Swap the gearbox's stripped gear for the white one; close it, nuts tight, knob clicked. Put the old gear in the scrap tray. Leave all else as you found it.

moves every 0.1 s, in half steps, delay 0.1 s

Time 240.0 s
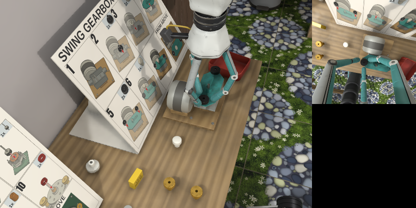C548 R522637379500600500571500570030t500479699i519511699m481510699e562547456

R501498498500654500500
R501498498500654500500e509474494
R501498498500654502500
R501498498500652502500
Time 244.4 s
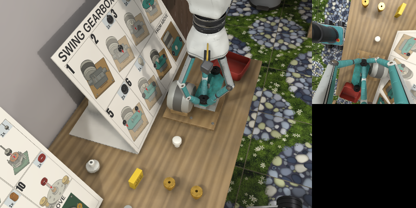C548 R522639379500600500415500552018t500484698i513508699m487507699e560554458

R501496496500386500500
R501496498500424500500
Rt500516495i483484491
hold
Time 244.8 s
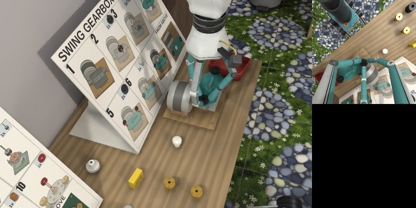C548 R521639379500600500400500496018t500484698i513508699m487507699e560557458

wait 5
R503496495
hold
hold
R503494495500504500500t500508498i491492496m510493496
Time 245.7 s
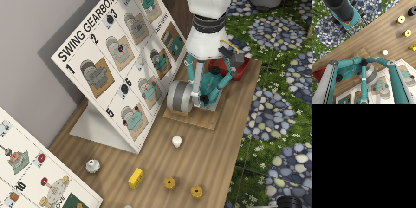C548 R521639379500600500400500492018t500484699i514507699m488507699e560558458

R503494495500514500500t500499500i500500501m501500500e504494501
R503490495500538500500i501500500m499500500
R503486495500566500500t500498500i501501500m499500500
R503488497500600500500t500498500i502501499m499500499e509482502
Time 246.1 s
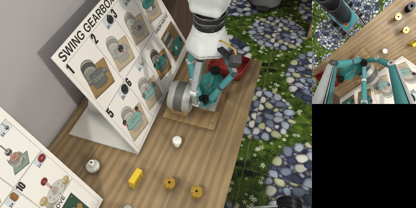C548 R522638379500600500400500504022t500482699i515508699m485509700e560557458

R501492498500626500500t500497500m499500499e507482503
R501496498500642500500t500499500i502501500e509482502
R501496498500648500500m498501500
R502498500500650500500t500499500i501501500m497501500e511480502
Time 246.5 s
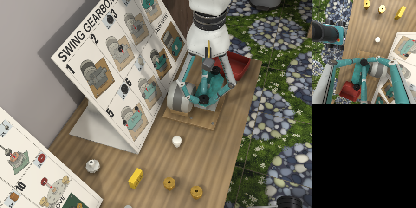C548 R522637379500600500426500567026t500480699i517509699m484510699e560553457

R501498498500652500500i502501500
R501498498500652502500
R501498498500652502500t500499501i501501501e507480496
R501498498500652500500
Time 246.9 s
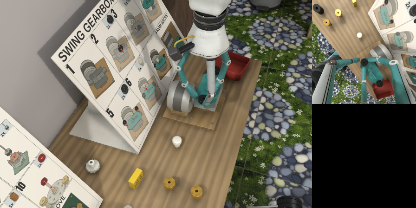C548 R522637379500600500502500600030t500479699i519510699m481510699e561550457

R501496498500652500500e510474498
R501498498500652500500
R501496498500652500500
R501498498500652500500e509474494
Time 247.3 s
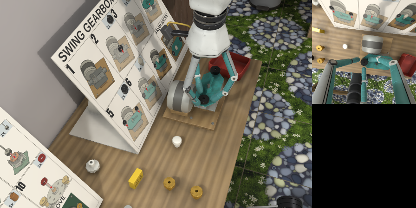C548 R522637379500600500577500563031t500478700i519511700m481510699e562546456

R501498498500652500500
R501498498500652500500
R501498498500652500500e508472490
R501498498500652500500
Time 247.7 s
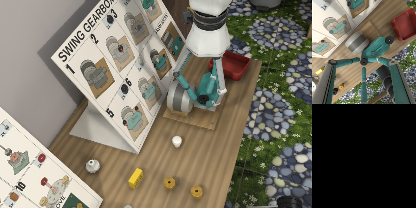C548 R522637379500600500598500483031t500478700i519511700m481510699e563542454

R501498498500652500500e509466486
R501498498500652500500
R501498498500648500500
R501502498500634500500e507470486
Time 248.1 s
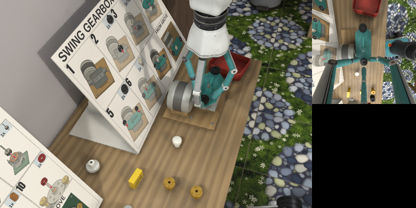C548 R522637379500600500551500414031t500478700i519511700m481510699e564536452

R501506498500614500500
R501508498500576500500
hold
hold
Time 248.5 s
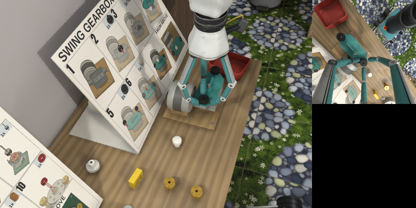C548 R522638379500600500494500400031t500478700i519511700m481510699e564531449

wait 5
R500498498
hold
hold
hold
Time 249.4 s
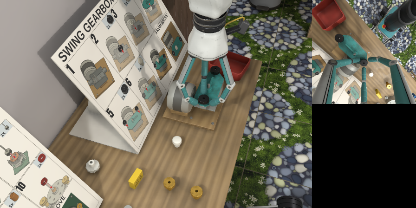C548 R522638379500600500491500400031t500478700i519511700m481510699e564531449

R501498498502498500500t500504500i497498500m502499501
R503500497502496500500t500506500i495497500m504498501
Rt500506500i495497500
R501498498500494500500t500506500i495497500m505497500
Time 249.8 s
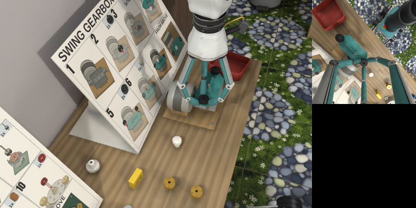C548 R522638379500600500492500400023t500482700i516509700m484509700e564531448

R501498498500490500500t500501500i499500500m506497500
R501498498500482500500t500505498i494497498m507497498
R501498498500462500500t500512495i485491494m514492494
R501498498500436500500t500515494i483489492m517491492
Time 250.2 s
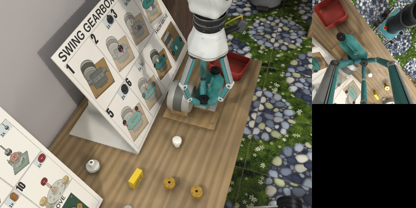C548 R522638379500600500499500400020t500484700i514509700m485508701e564531449

R501498498500404500500t500514495i484489493
R501496498500376500500t500513496i485488493e498532519
R501496498500358500500m517490493
R501496498500350500500t500514496i485487493
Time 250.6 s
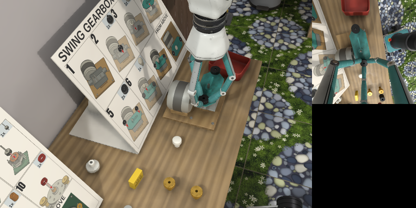C548 R522638379500600500552500414018t500485699i513509699m486508700e563535451

R501496498500346500500t500515495i484486492m519490492e498534519
R501496498500346500500t500517494i481485491m521489491
R501496498500346500500t500518493i480484490m523487490
R501496498500346500500e499530515
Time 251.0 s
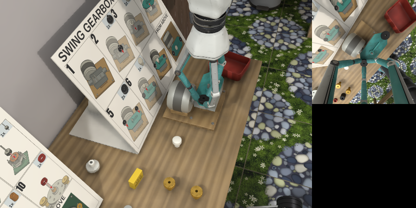C548 R522638379500600500599500484018t500485699i513509699m486508699e563541453

R501496498500346500500t500518494
R501496498500346502500
R501496498500346500500e499530513
R501496498500346500500
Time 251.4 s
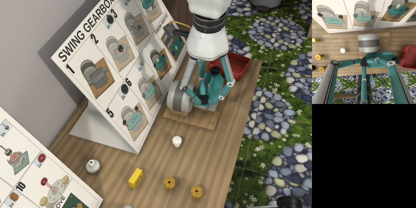C548 R522638379500600500576500565018t500485699i513509699m486508699e562546455

R501496498500346500500i480483490e500524510
R501496498500346500500
R501496498500346500500
R501496498500346500500e500526508
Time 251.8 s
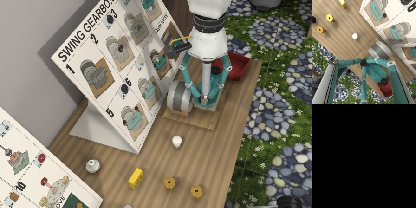C548 R522638379500600500499500600018t500485699i513508699m487508699e561550456

R501496498500344500500
R501496498500344500500
R501496498500346500500i481482490e499522506
R501496498500346500500
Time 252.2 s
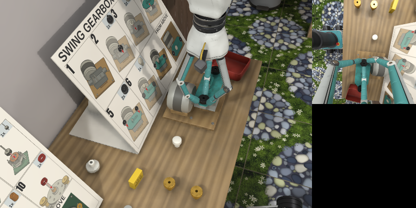C548 R522638379500600500423500563018t500485699i513508699m487508699e560554458

R501498498500346500500e501518506
R501498498500348500500i479485490m520486491
R501498496500364500500
R503498497502386500500
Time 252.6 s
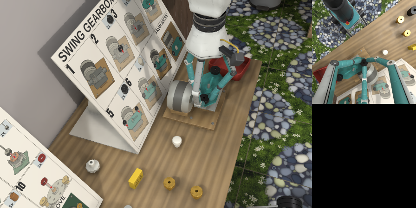C548 R522638379500600500402500483018t500484699i514507699m488509699e560557458

R501494498502424500500i478485490m519485491
R501490498e502498501
R503482497500484500500
R501478498
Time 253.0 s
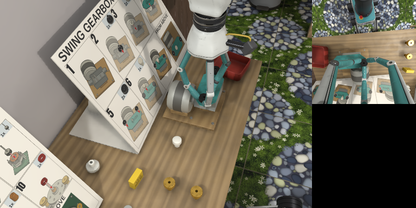C548 R522637379500600500417500444018t500484699i514507699m488508699e560558458

R501478498
R501480498m518484491
hold
hold
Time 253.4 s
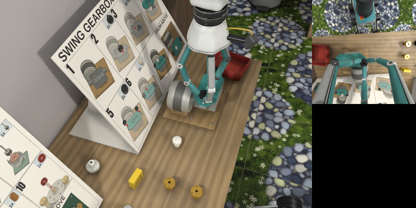C548 R522634379500600500418500443017t500484699i513507699m488508699e560557458

hold
Rm518483491
hold
hold
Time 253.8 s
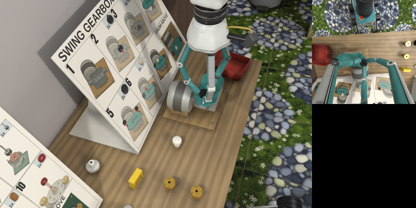C548 R522634379500600500418500443017t500484699i513507699m488508699e560557458

R493490489500522500500
R483484481500548500500
R468490469500582500500e473482472
R455502457500608500500e462480460
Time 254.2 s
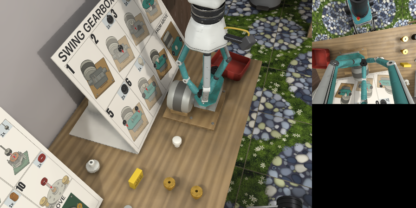C548 R520633378500600500410500457017t500484699i513507699m487507699e559556457

R447516451500624502500i480484491m517483491e454482451
R444524447500632502500e451490448
R444528447500636502500e453496449
R445530449500636502500e455498449
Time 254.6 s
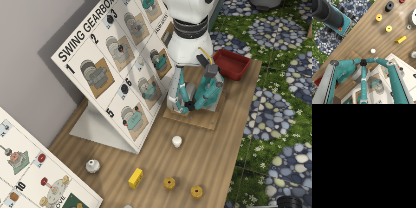C548 R511635370500600500403500524018t500483700i512507699m487506699e552552449

R445534449500636502500e454500445
R447536449500636502500i482485491e456502445
R445538449499636502500e458502442
R445536449499636502500
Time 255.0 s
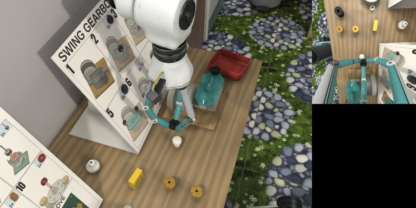C548 R502641362501600501447500585018t500483700i512507699m487506699e544552440

R450536452499628502500
R457534459500614502500
R471524472500578502500
R484510483500544502500
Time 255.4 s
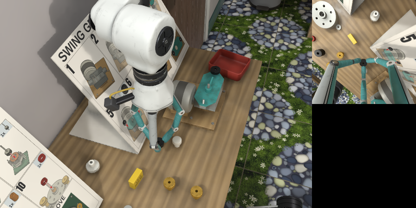C548 R494648355501600500514500599018t500483700i512507699m487506699e537553430

Rt500520493i482484491m517485492
hold
hold
hold
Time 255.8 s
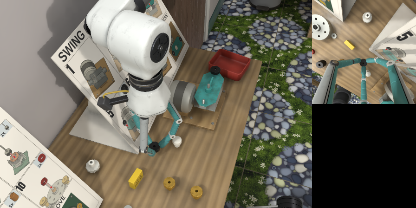C548 R492648354500600500527500596018t500483700i513506699m487506699e536553428

R503518497
R501538498
R504548499
R502542500
R501526498
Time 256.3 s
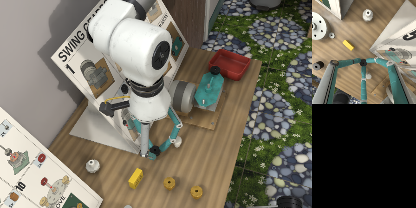C548 R492653354500600500527500596018t500483700i513506699m487506699e535556428

hold
R501504498i483484491m516485492
hold
hold
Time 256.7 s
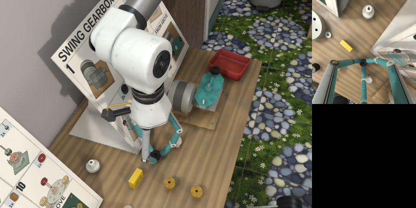C548 R492657354500600500527500596018t500483700i513506699m487506699e534557428

Rt500516495i487488494m512488495
R501498498500504500500t500505498i496496498m504496498
Rt500499500i501500500m499500500e500498498
R501498498500506500500t500499500i501501500m499501500
R501498498500506500500t500499500i501501500m498501500
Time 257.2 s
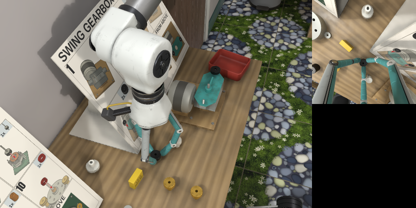C548 R492657354500600500528500596021t500481700i514507699m486507699e534557428

R501496498500508500500t500498500i502501500m498501500
R502478500500508500500t500496500i505502500m496502500
R505458503500516500500i504503500m496503500
R517434519500544502500t500499500
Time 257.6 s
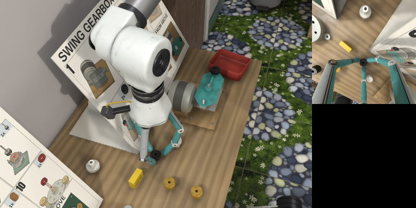C548 R492655354500600500532500595028t500478700i517509699m483509699e534556428

R531420536500574502500
R543416551500600500500e555434551
R552418562500614500500
R555426567500622498500
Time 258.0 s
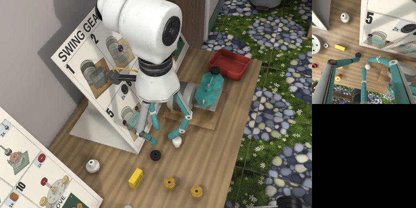C548 R497643360499600500568501573031t500478700i519511699m480511699e540548433

R558434571500624498500
R560440572500626498500e582448559
R563444576501626498500
R563448576501628498500
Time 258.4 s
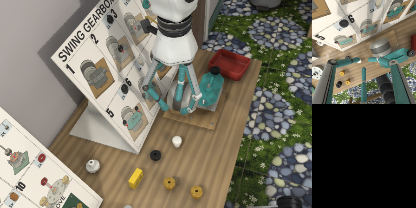C548 R506632372499600499599501512031t500478700i519511699m480511699e553538443

R563454576501628498500
R564462577500628500500e597472555
R565468577500628500500e595496562
R568478578500630500500e594518568
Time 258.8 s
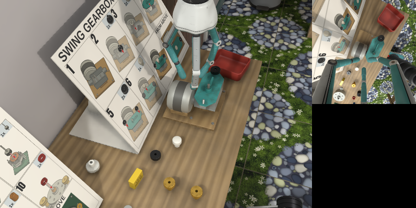C548 R517625385499600500582501443031t500478700i519511699m480511699e568532452

R566490579500630498500e589544573
R564514577500626498500e581564571
R555536569501620498500e569570566
R543560550501600498500e544560545
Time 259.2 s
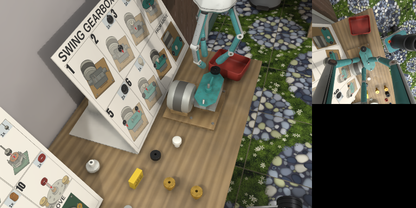C548 R527625398499600499524500403031t500478700i519511699m480511699e584536464

R527572528501574498500e521544528
R513566511502544500500e504534516
R507550503e499532513
R504528499
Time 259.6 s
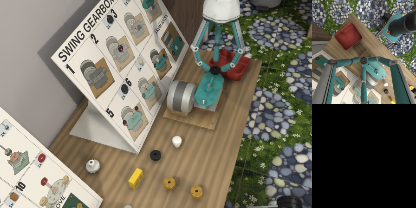C548 R532636404500600500484500401031t500478700i519511699m480511699e589544469

R501512498500502500500
hold
hold
R501498498
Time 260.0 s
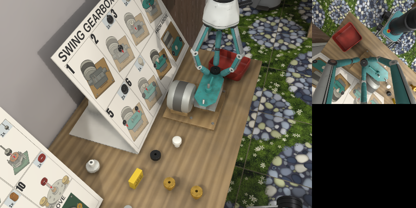C548 R532639404500600500482500402031t500478700i519511699m480511699e588547470

hold
Rt500506500i496498500m504498500
R501498498500498500500
R501498498500496500500t500506500i496498500m504498500
R501498498500494500500t500506500i496498500m504498500
R501498498500492500500t500501499i496498500m504498500
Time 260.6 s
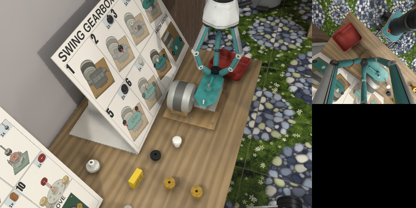C548 R532639404500600500482500402023t500483700i515509699m484509699e588547470

R501498498500488500500t500503499i499499500m502499500
R501498496500476500500t500509496i491494496m510495496
R501498498500454500500t500516495i483490493m518490493
R501498498500426500500t500520493i478487490m523488490
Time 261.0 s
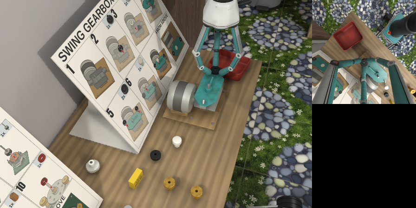C548 R532639404500600500489500401020t500484700i514509700m485508700e588547470

R501496498502396500500i479486491e504512507
R501496496502374500500t500518494m523490491
R501496496500362500500t500517494e503512505
R501496496500358500500i480485491m523491491
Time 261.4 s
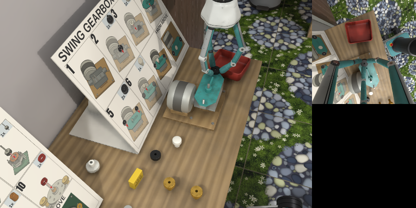C548 R532639404500600500539500408018t500486699i513509699m485507699e587549471

R503496497500358500500
R503498497500356500500e506516507
R503496497500356500500
R503496497500356500500
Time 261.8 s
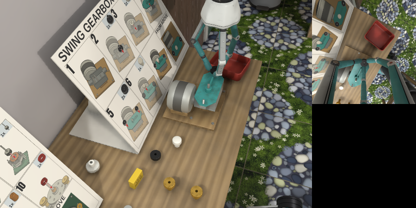C548 R531639404500600500594500465018t500486699i513509699m486507699e587551471

R503496497500356500500e506514507
R503496497500356500500
R504496499500356500500
R502498500500356500500e506518507
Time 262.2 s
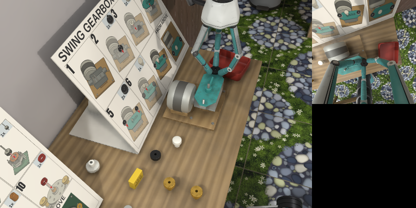C548 R532639404500600500590500544018t500486699i513508699m486507699e587553472

R502498500500356500500
R502496500500356500500i479485490m523492491e505514505
R502496500500358500500
R502496500500358500500e508510506
